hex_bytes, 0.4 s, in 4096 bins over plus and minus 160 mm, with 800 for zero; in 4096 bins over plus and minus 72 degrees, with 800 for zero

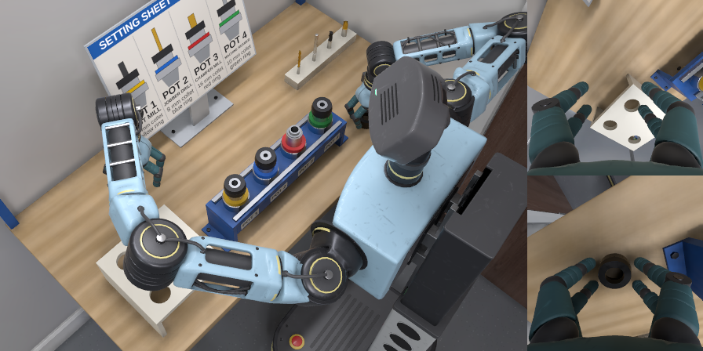R 283 1274 961, 0 100 0, -92 0 -38, 50, tips 19 -33 131, 19 33 131, -19 33 131, -19 -33 131. L -271 1098 669, 0 100 0, 100 0 -7, 70, tips 19 43 131, 19 -43 131, -19 -43 131, -19 43 131. Base. Camera 1301, 0 86 52, 100 0 0

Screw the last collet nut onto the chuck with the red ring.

7FA7FE8228008008008BD80080080080080080080080080080080080080080080080080080060C800800800800800800800800800800800800800800800
